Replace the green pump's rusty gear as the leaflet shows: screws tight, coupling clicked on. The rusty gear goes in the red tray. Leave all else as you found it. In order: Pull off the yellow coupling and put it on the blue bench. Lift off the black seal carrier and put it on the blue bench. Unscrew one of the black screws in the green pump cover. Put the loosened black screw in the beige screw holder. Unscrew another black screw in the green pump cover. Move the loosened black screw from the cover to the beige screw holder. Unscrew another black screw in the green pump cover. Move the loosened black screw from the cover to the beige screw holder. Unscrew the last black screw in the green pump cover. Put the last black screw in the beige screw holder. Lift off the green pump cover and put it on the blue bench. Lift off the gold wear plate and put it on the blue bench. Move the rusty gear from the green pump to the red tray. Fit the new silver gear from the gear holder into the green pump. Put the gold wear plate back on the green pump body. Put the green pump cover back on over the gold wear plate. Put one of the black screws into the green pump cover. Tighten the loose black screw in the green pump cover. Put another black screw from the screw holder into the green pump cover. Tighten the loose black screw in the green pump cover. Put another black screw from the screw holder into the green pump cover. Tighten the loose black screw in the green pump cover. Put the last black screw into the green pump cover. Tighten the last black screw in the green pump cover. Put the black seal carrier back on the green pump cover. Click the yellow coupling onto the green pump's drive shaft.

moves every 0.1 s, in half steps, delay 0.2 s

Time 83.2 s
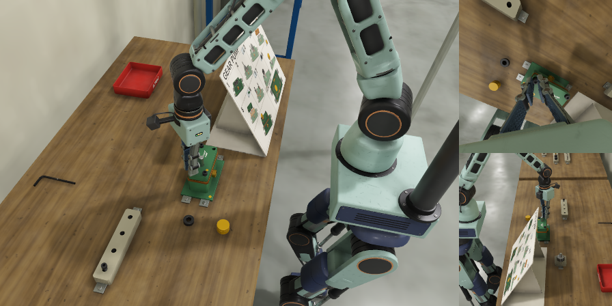C546 R484678412499600500426500567012e550551427

R503498502503396499500
R503498502500394500500
R503498502500394500500
R502498501502396501500
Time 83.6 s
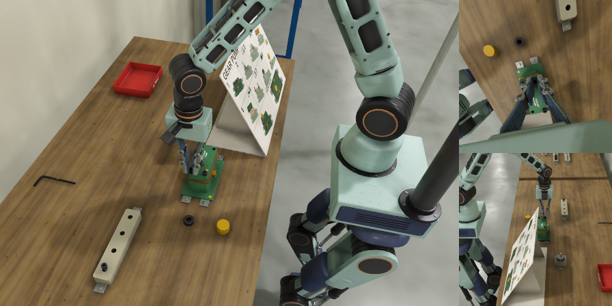C546 R484678412500600500400500493012e549553434

R502498501502396501500
R501498503500398500500e498518543
R499498502500398500500
R500498500500420500500
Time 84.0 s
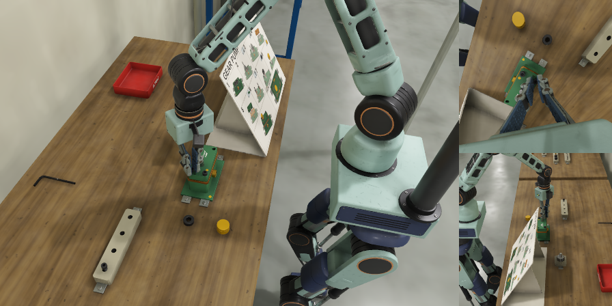C546 R485678412500600500434500425012e549556441

R500498500500462500500
hold
hold
hold
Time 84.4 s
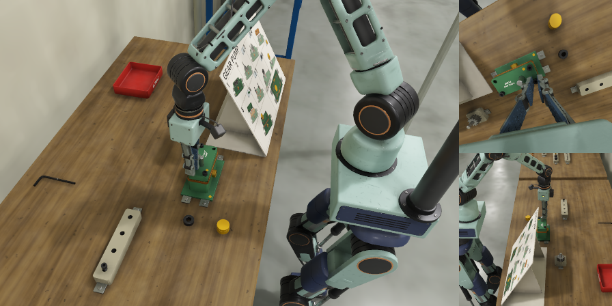C546 R485679412500600500466500406012e548558446

hold
R498496499
hold
hold
R498496499500500500510
R498496499500500500507
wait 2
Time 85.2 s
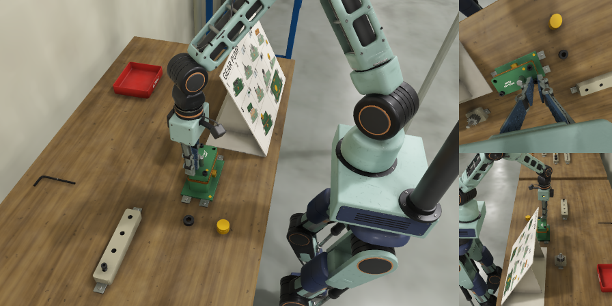C546 R484678412500600500466500406019e548558446

R502500501500524500500
R502500501500564500500
R503502499500592500500
R501502498500602500500
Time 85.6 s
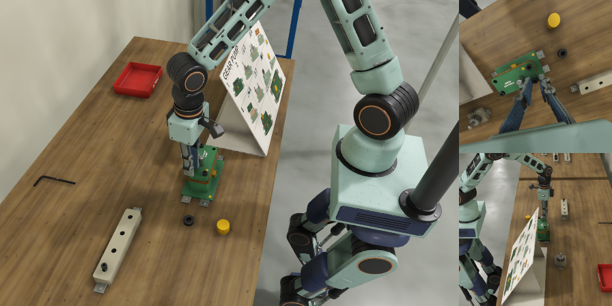C546 R485678413500600500445500416019e549556443

R500500500500606500500
R500500500500604500500
R500500500498604499500
R500500500498604499500
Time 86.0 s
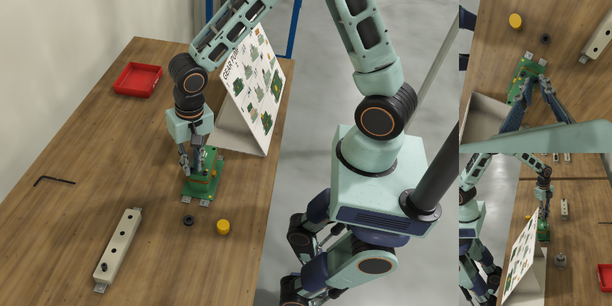C546 R485678412500600500402500480019e549553434

R499500502500604500500
R500500500500602500500
R500500500500602500500
R500500500500602500500e501494479
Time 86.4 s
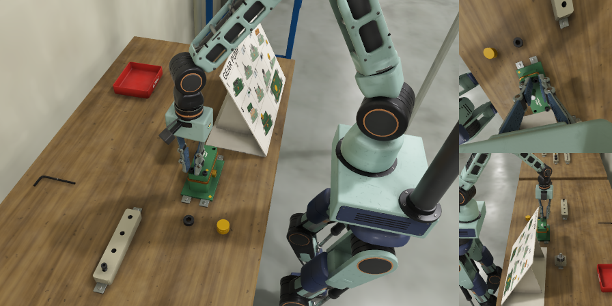C546 R485678412500600500412500548019e550551427

R500500500500604500500
R502500501500602500500
R500500500500604500500
R500500500500604500500
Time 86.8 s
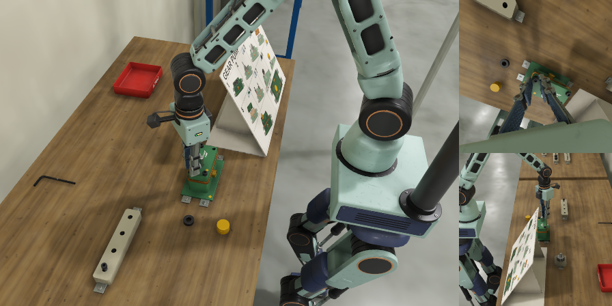C546 R485678412500600500481500598019e550550422

R500500500500604500500
R500500500499604502500
R500500500499604502500
R500500500498604499500
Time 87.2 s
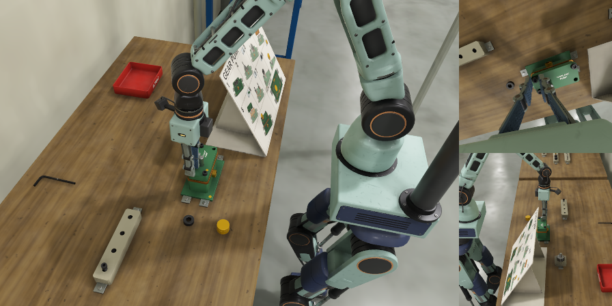C546 R485678412500600500557500582019e550549416

R500500500498604499500
R500500500500602500500
R502500501500604500500
R500500500500602500500
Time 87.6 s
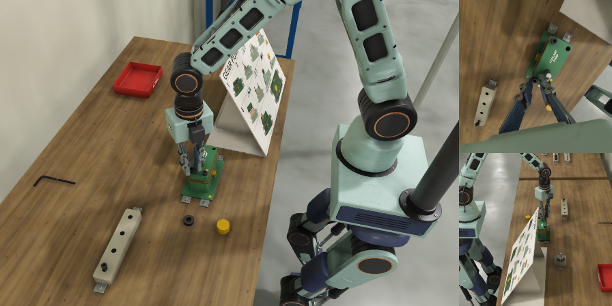C546 R485678412500600500599500517019e550549411

R500500500500602500500
R500500500500604500500e500502484
R502500501500582500500
R500500500500538500500
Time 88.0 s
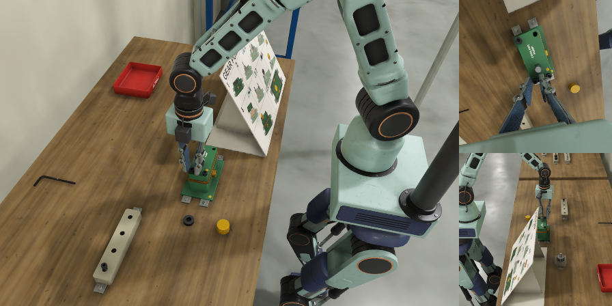C546 R485678412500600500587500451019e550549407

R500500500
R500500500500500500500
hold
R500500500500500500481
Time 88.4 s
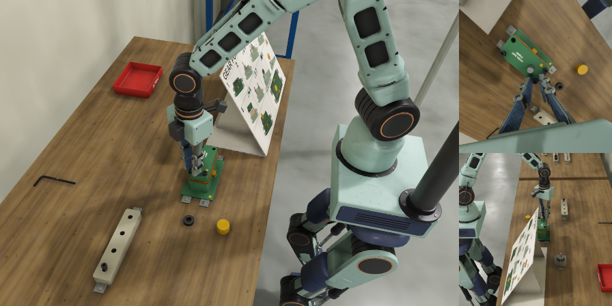C546 R485678412500600500571500429019e550549406

hold
hold
hold
hold
hold
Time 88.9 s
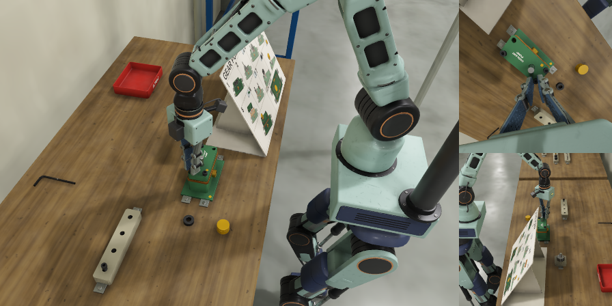C546 R485678413500600500571500429012e550549406

R501500498500476500500
R501500498500434500500
R501500498500406500500
R501500498500396500500
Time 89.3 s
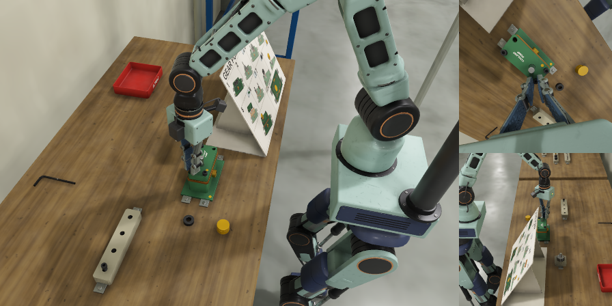C546 R484678413500600500580500440012e550549407

R502500497500394500500
R504500498501394498500
R504500498501394498500
R504500498499394497500
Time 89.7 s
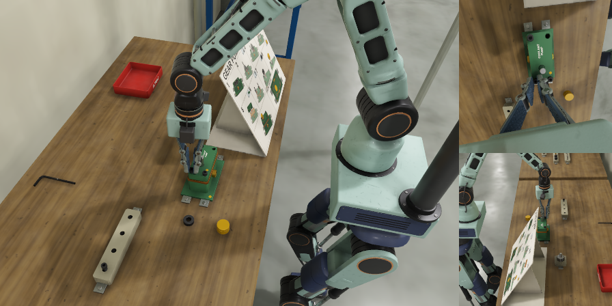C546 R484678413499600500599501513011e550549412

R504500498499396497500
R505500499500394500500
R505500499500396500500
R505500499501394498500
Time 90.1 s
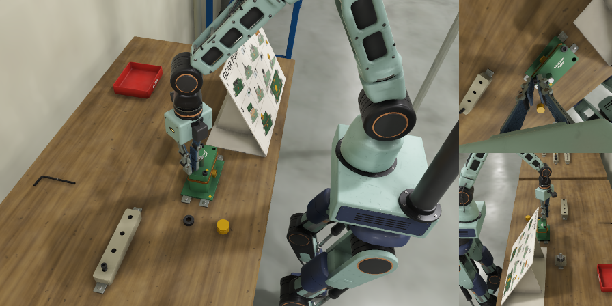C546 R484678413499600500552500585011e550549417

R505500499502394497500
R505500499501396498500
R507500500501394498500
R506500501501396498500e498506534
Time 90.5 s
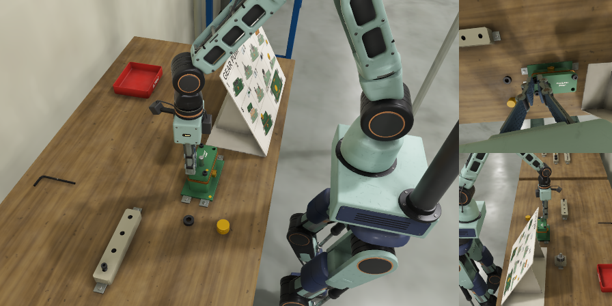C546 R484678412499600500476499597011e550550422

R506500501501394498500
R506500501501396498500
R504500500501394498500
R503500502503394499500
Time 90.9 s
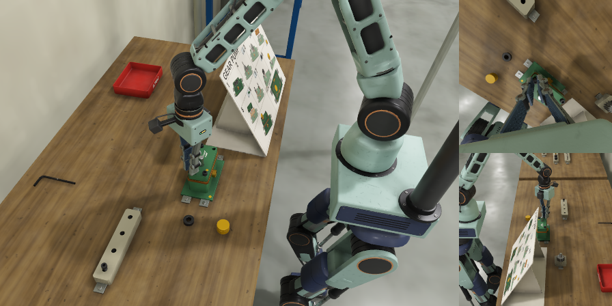C546 R484678412499600500420499559011e550551429

R503500502503394499500
R503498502503396499500
R503498502501394498500
R502498501500396500500
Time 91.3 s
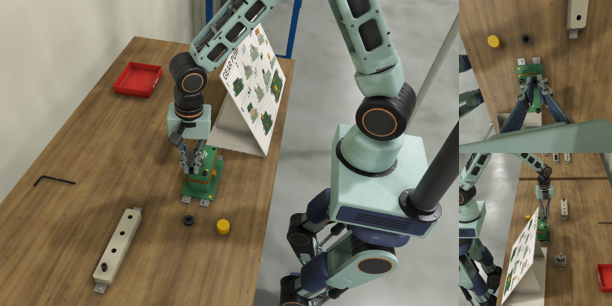C546 R484678412500600500403500474011e549553435

R502498501500394500500
R500498500502396501500
R499498502502420501500
R500498500500464500500
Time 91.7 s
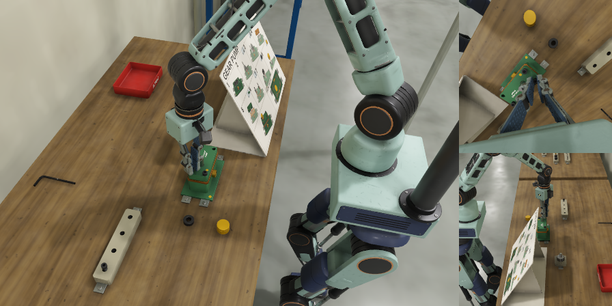C546 R485677412500600500452500412011e549556443

hold
hold
hold
hold
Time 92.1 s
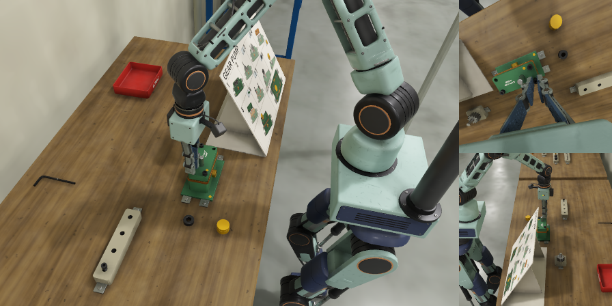C546 R485677412500600500466500406011e549557445

hold
R499502502
Re499506509
hold
R500500500
hold
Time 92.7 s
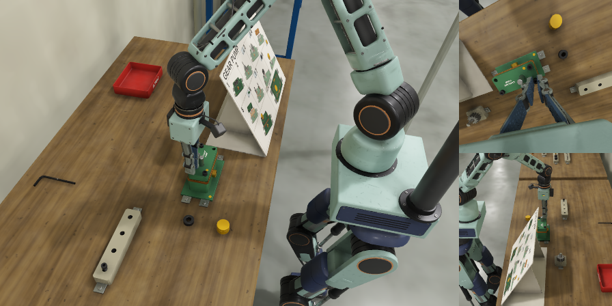C546 R485678413500600500466500406011e549558446

R500498500
R500484500500508500500
R500470500500516500500
R501462498500520500500
R498462499500522500500
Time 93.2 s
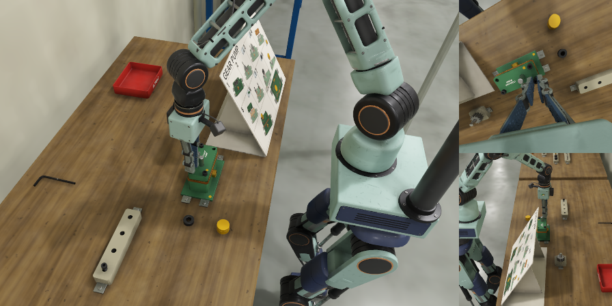C546 R485673412500600500459500409011e551556444

R492458493500526500500
R484454481498532499500
R472464465498536499500
R461480453500538500500
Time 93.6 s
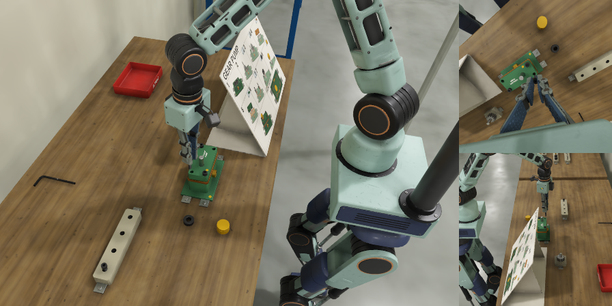C546 R483665410500600500443500418011e554552440

R455492447500538500500
R454498444500538500500
R455500447500536500500
R455500447499538502500
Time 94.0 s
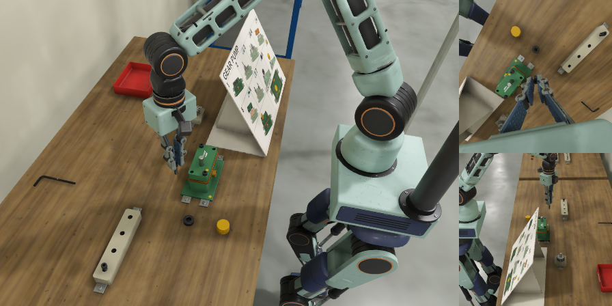C546 R472662398501600500419501441011e545555434

R455500447499538502500
R456500445499538502500
R456500445500538500500
R454500444499538502500
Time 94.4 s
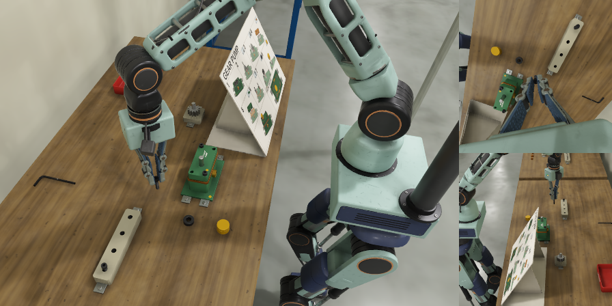C546 R464662388500600500407500463011e536561426

R455502447499538502500
R455502447499538502500
R455508447501538503500
R457516448502538501500
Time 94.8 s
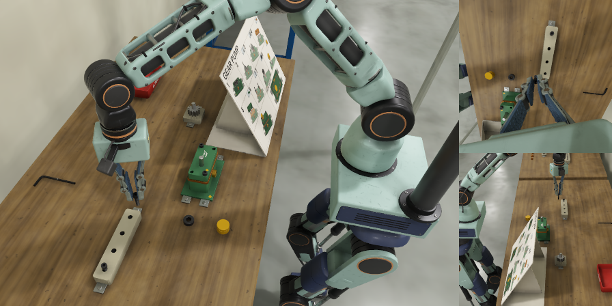C546 R452662374500600500400500496011e527568416

R461530453500538500500
R464542459499538502500
R472554469499538502500
R483558478499536502500
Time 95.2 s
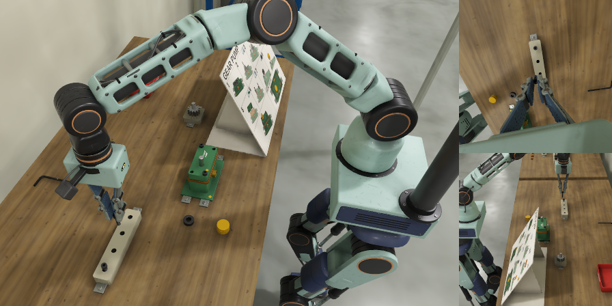C546 R444670364501600501403500525011e519578406

R491556488499532502500
R496546495499526502500
R498528499499516502500
R500512500
